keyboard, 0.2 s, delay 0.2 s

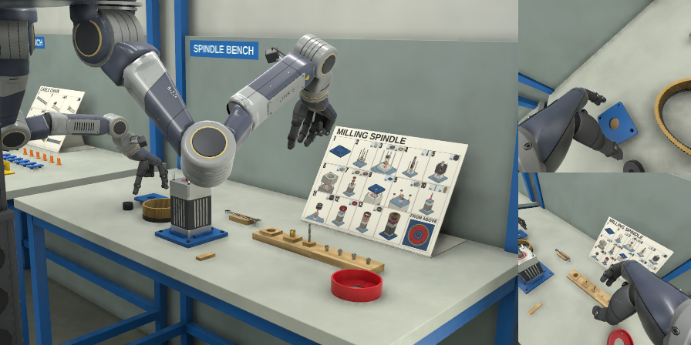R 89 231 1334, -30 94 17, 49 0 87, 49, tips 15 15 124, 24 79 125, 6 79 125, -10 40 66, -21 40 60. L -335 477 1871, 0 100 0, -70 0 -72, 96, tips 15 10 124, 24 -101 126, 6 -103 125, -10 -40 66, -21 -39 60. Base. Camera 1382, 0 22 98, 100 -1 0

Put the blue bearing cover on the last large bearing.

L> a1 f19
